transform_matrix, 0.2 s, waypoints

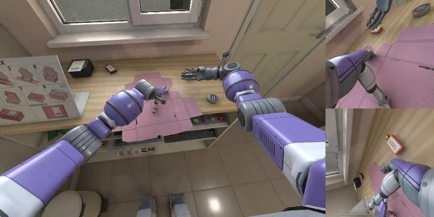R 632 -189 993, 8 99 7, 67 0 -74, 96, tips 15 -12 123, 21 106 124, 4 106 125, -13 107 122. L 542 -41 855, 1 0 -100, -86 52 -1, 96, tips 15 38 104, 20 -130 106, 2 -133 105, -13 -131 105. Base. Head -6 54. Camera 111 -7 1391, 58 -6 -81, -10 -99 0
right matrix: 0.738 0.670 0.076 0.632 -0.104 0.002 0.995 -0.189 0.667 -0.742 0.071 0.993; gripper: 0.096; thumb: 0.015 -0.012 0.123; index: 0.021 0.106 0.124; middle: 0.004 0.106 0.125; ring: -0.013 0.107 0.122
left matrix: -0.517 -0.856 0.014 0.542 -0.856 0.517 -0.004 -0.041 -0.003 -0.014 -1.000 0.855; gripper: 0.096; thumb: 0.015 0.038 0.104; index: 0.020 -0.130 0.106; middle: 0.002 -0.133 0.105; ring: -0.013 -0.131 0.105
base: 0.000 0.000 0.000
head: -0.105 0.945

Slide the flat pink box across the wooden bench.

right matrix: 0.739 0.670 0.076 0.634 -0.105 0.003 0.995 -0.190 0.666 -0.743 0.072 0.992
left matrix: -0.561 -0.828 0.001 0.536 -0.828 0.561 -0.003 -0.044 0.002 -0.002 -1.000 0.841; thumb: 0.016 0.035 0.105; index: 0.022 -0.129 0.107; middle: 0.007 -0.126 0.111; ring: -0.013 -0.130 0.104
